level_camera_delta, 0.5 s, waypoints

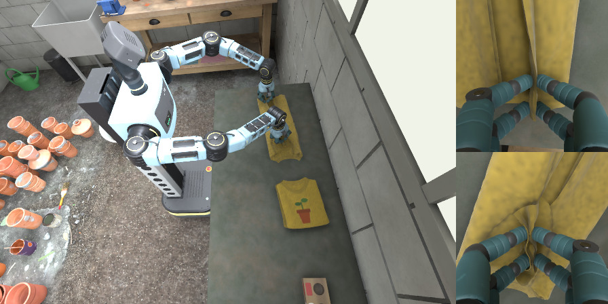R 168 965 628, 21 97 12, 82 -24 52, 0, tips 19 -10 128, 19 6 127, -19 9 128, -19 -8 128. L 114 973 908, 1 100 0, -100 1 -9, 0, tips 19 10 129, 19 -6 128, -19 -8 129, -19 8 129. Base. Camera 1805, -10 86 50, 99 11 0

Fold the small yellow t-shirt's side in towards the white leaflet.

R509497505503500495532t500486503i500518503m500516503r500484503 L510498502500500499529t500513502i500484503m500484502r500515502 B501500500
